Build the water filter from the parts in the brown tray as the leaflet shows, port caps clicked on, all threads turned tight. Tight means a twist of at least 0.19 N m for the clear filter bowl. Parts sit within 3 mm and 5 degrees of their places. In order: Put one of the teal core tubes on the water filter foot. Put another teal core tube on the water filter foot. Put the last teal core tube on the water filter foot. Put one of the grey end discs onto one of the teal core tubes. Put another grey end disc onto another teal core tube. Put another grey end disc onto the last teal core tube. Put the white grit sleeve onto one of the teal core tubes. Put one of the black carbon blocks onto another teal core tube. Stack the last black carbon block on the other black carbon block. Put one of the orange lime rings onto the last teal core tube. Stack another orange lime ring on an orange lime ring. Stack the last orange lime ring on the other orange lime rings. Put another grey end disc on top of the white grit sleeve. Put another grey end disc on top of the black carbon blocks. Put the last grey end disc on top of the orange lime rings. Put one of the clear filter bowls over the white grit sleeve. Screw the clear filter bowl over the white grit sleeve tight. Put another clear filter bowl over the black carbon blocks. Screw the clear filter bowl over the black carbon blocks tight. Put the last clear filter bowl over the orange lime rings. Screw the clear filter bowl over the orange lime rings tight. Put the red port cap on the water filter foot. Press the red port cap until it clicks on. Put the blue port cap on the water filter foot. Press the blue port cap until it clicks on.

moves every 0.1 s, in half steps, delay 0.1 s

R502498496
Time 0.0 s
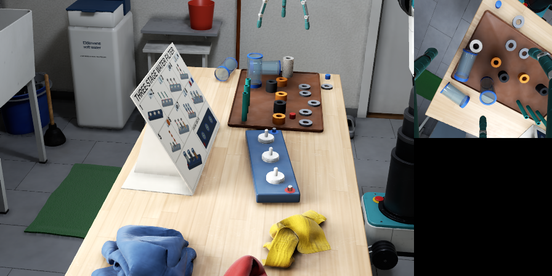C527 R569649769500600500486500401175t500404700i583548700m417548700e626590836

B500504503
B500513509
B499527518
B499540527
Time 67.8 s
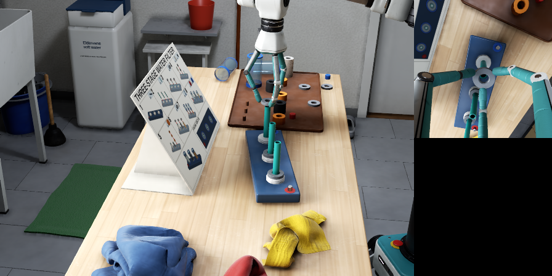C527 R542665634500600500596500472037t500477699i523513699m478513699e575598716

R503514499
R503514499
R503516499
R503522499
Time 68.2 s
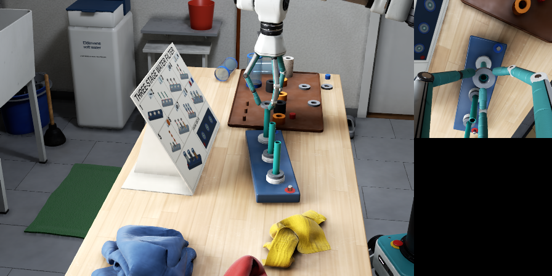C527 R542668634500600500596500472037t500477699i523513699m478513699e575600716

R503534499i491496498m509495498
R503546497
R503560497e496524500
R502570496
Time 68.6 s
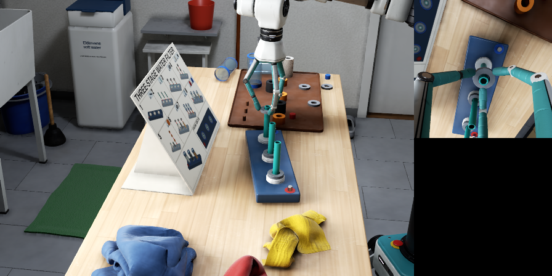C527 R542673634500600500596500472037t500477699i523514699m478513699e574602717

R503574499
R503572499
R503564499
R503552499
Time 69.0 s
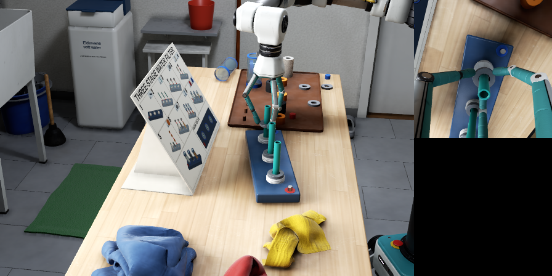C527 R542682634500600500596500472037t500477699i523514699m478513699e574606717

R503536499
R503524499
hold
hold
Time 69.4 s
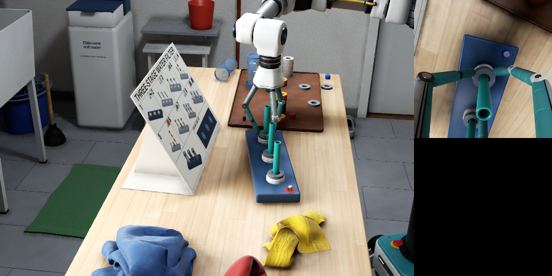C527 R542691634500600500596500472037t500477699i523514699m478513699e573610717

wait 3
Rt500504499i493496498m507497498
R503498499t500501500i498499500m502499500
R503496499t500499500i501500500m499500500
R503494499t500499500i501501500m499501500
R503482499t500498500i502501500m499501500
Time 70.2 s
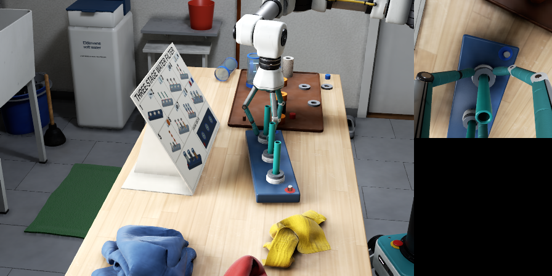C527 R542692634500600500596500472039t500476699i523514699m477513700e573610717

R502468496t500498500i502501500m498501500
R502442496t500493500i505503500m495503500
R502418496t500493500i504502500
R501388498i502501500
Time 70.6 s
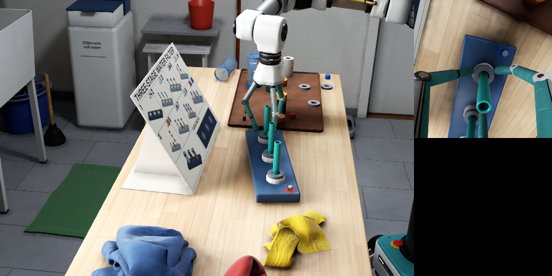C527 R542687634500600500596500472049t500471699i527516699m473516700e573609717

R505370504
R509366524500502500500
R514380551500504500500
R521416587501510498500
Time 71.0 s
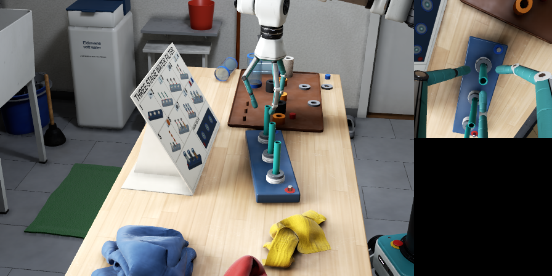C527 R543668635499600500596501472053t500468699i528517699m471517700e575601718

R528452616501514498500
R532482636501520498500e548496628
R534500646500526500500
R536506647500528500500
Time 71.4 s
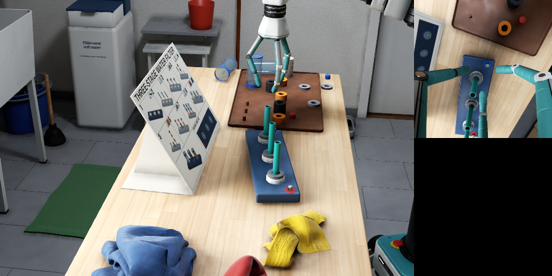C527 R547660652500600500594500465053t500468699i528517699m471517700e580597732

R537508647500530500500
R537510647503530499500
R536510647503530499500
R536510647503530499500
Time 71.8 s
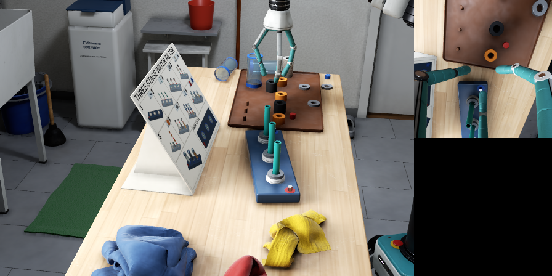C527 R552662675499600500587500451053t500468699i528517699m471517700e591599752

R536510647501530498500
R536510647501530498500
R536510647501530498500
R536510647502530501500
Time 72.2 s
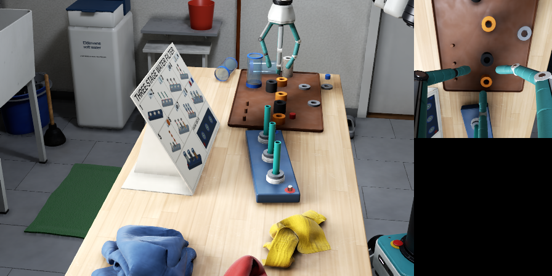C527 R558664698500600500578500437053t500468699i528517699m471517700e606604769

R536508647502530501500
R537508647502530501500
R536510647501530498500
R536510647501530498500
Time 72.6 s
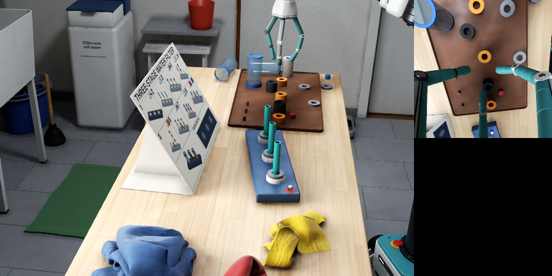C527 R563666721499600500567500426053t500468699i528517699m471517700e623610781

R535510648501530498500
R535510648502530501500
R537510649502530501500
R536510647502530501500
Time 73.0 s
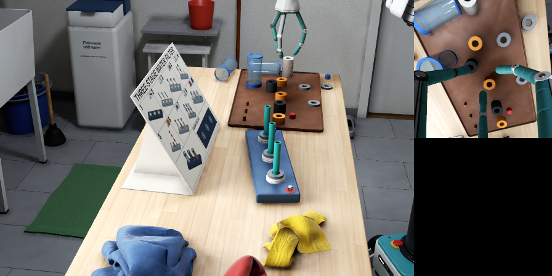C527 R568667741500600499556500417053t500468699i528517699m471517700e641615788

R536510647503528499500
R534516641503524499500
R532526632501520498500
R526540605502514501500
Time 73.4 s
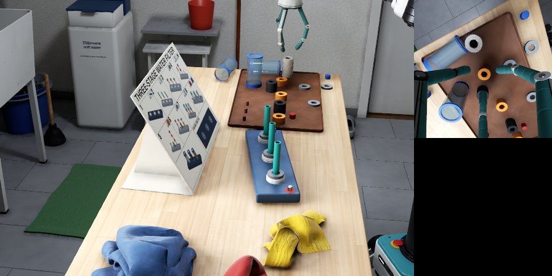C527 R574670766500600500542500409053t500468699i528517699m471517700e656619791

R520550575
R513548543502504501500
R508540521
R504524506
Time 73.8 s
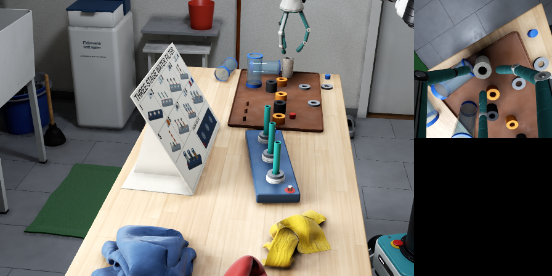C527 R577677778500600500537500407053t500468699i528517699m471517700e664621792

hold
hold
hold
hold
R503506497
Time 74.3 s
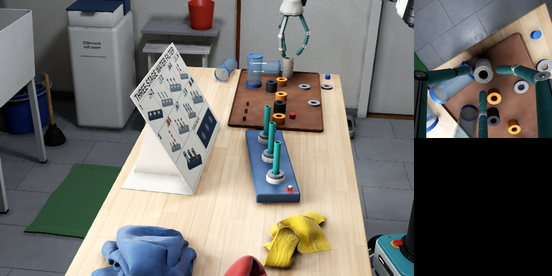C527 R578680779500600500537500407053t500468699i528517699m471517700e665621792

R504516495
R504532495
R503544497
R501550498
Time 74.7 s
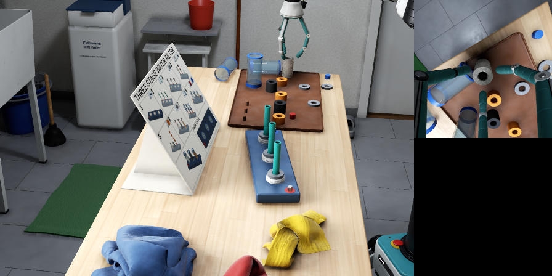C527 R578682779500600500537500407053t500468699i528517699m471517700e666621792

R503550499
R501538498
R503528497
hold
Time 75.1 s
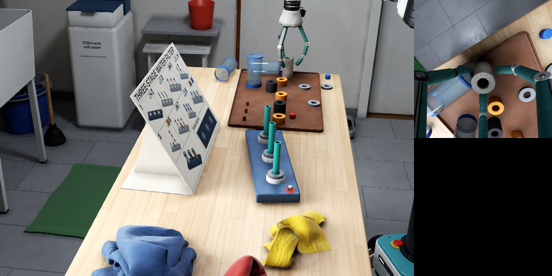C527 R578691779500600500537500407053t500468699i528517699m471517700e666621792

hold
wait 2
Rt500503500i498498500m503498500
Rt500505500i496497500m504497500
Ri496497500m504497500
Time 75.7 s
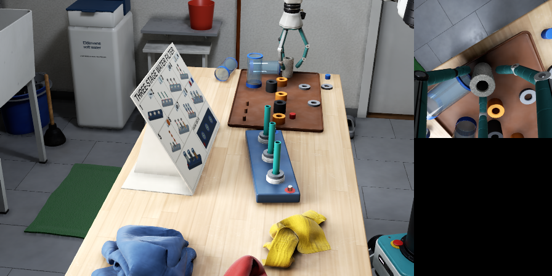C527 R578692779500600500537500407053t500468699i528517699m472517700e666621792

Rt500505500i496498500m505497500
Rt500505500i496498500m505498500
Rt500505500i496498500m505498500
Rt500499500i496498500m501500500
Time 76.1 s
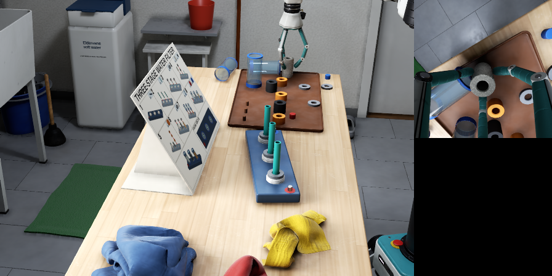C527 R578692779500600500537500407038t500475699i523513699m478513700e666621792

Rt500502499i498499499m502498499
Rt500506498i493496497m508495497
Ri493496498
R501494498i493496498
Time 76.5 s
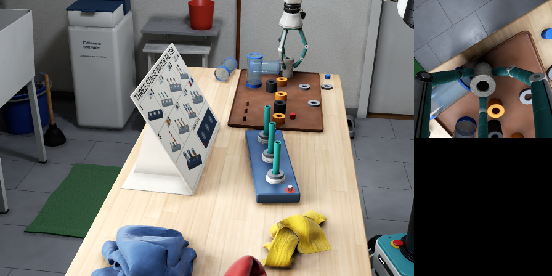C527 R578692779500600500537500407036t500476699i521512699m479512699e666621792

R501482498
R501464498
R503438499
R503414495e491502500
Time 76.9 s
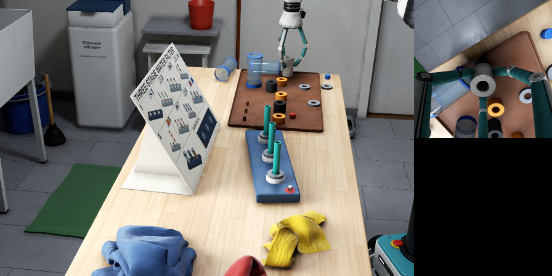C527 R578691779500600500537500407035t500476699i521512699m480512699e666620792

R499396473e478500499
R495392445e461498498
R488408406
R485432376t500507499i491496498m509495498
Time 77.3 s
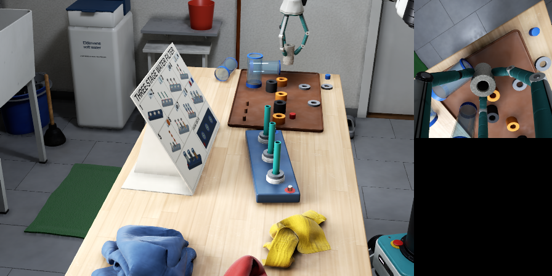C527 R577677776500600500537500407035t500476699i521512699m480512699e664620792

R482456357
R481468346498500499500
R480476343i491495498
R481478341
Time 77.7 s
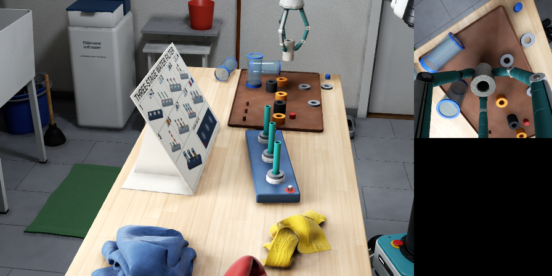C527 R574668756500600501537501407034t500477699i521512699m480512699e653618791

R480480343
R480480343
R480480343e387474454
R481478341e388470448
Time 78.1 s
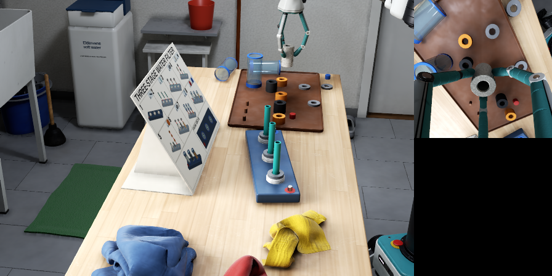C527 R569665733500600500537500407034t500477699i521512699m480512699e636615787

R483478342
R483478342
R480478343
R480480343
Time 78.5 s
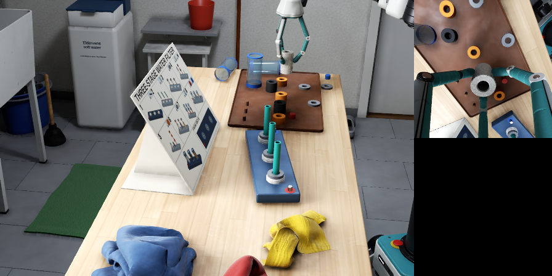C527 R565663709500600500537500407034t500477699i521512699m480512699e617610778

R480480343
R481480341e402470397
R481478341
R481478341
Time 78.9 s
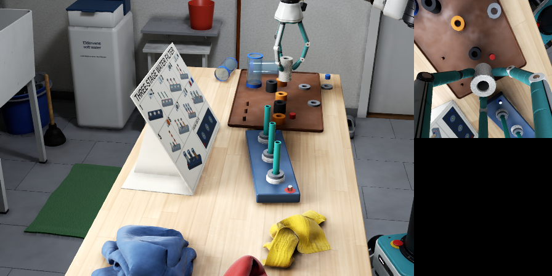C527 R562660688500600500537500407034t500477699i521512699m480512699e599606763

R483478342
R482480344
R482478344
R480480343
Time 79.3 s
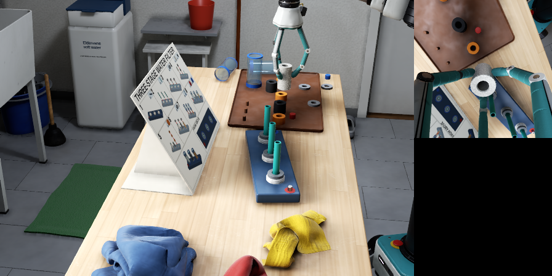C527 R558657664500600500537500407034t500477699i521512699m480512699e585601743

R480480343
R480480343m509496497
R482480344
R482478344
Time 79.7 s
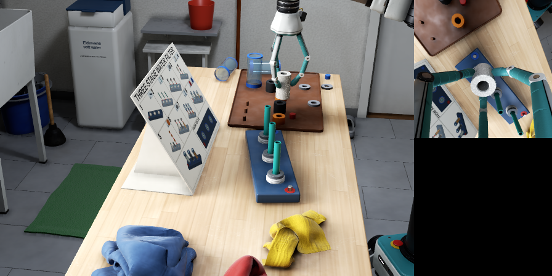C527 R553654637501600500537500407034t500477699i521512699m480513699e576598721

R482478344
R481478341
R481480341
R482482344
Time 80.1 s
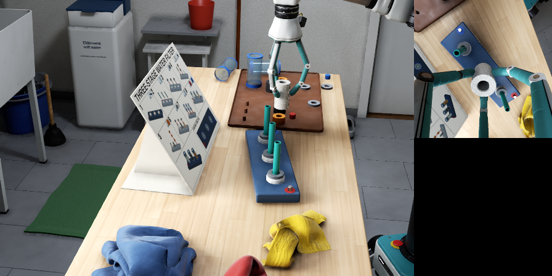C527 R549651614501600500537500407034t500477699i521512699m480513699e573595697

R482486348
R484496358
R487514381
R491532410i490496497m508494498
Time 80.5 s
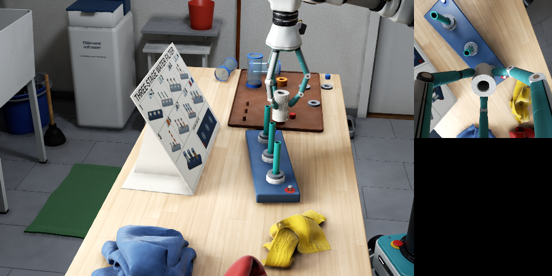C527 R545649590501600500537500407034t500477699i521512699m480513699e577593672

R495538445
R497536472
R501522489
R502512496
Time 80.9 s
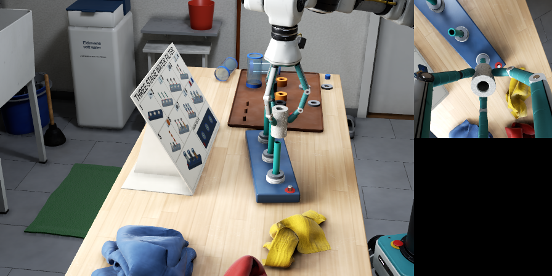C527 R543654579501600500537500407034t500477699i520513699m479513699e580596659

hold
hold
hold
hold
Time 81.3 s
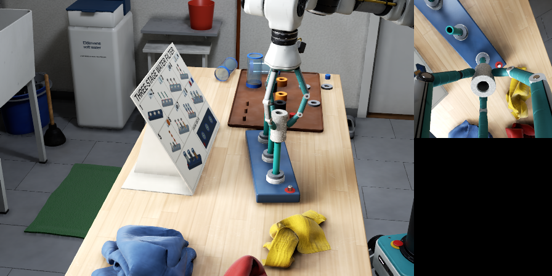C527 R543656578500600500537500407034t500477699i520513699m479513699e580597659

hold
hold
R504498500
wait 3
R504500502503500499500
R504504502
R504510502
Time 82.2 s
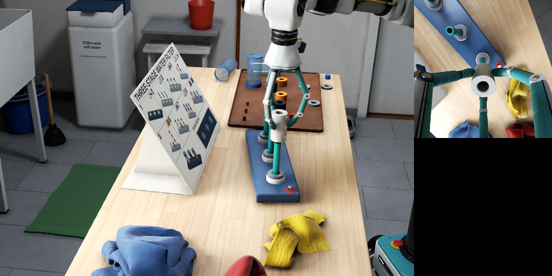C527 R543656579500600500537500407034t500477699i520513699m479513699e580597659

R504512502i492495497m509496497
R504514502
R504514500
R503518499t500505498i493496498m507496498
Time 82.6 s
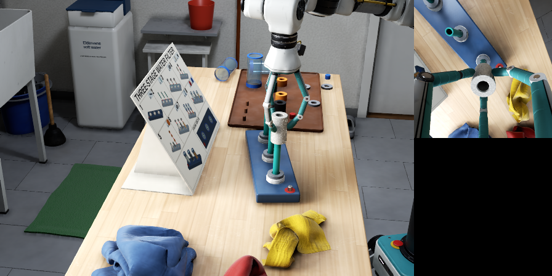C527 R543658579501600501537500407034t500477699i521512699m480513699e580598659

R503522499t500504499i494497499m505497499
R503530499
R503540499
R503556499i493497498m506496499
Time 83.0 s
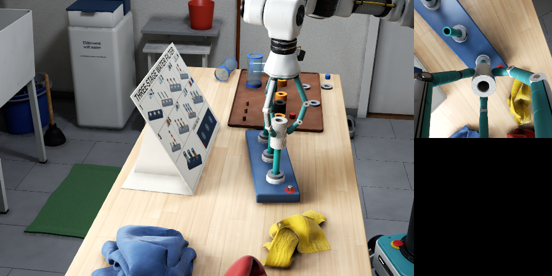C527 R543662579501600500537500407035t500477699i521512699m480513699e579600660

R503566499
R503570499
R504566500
R505556498
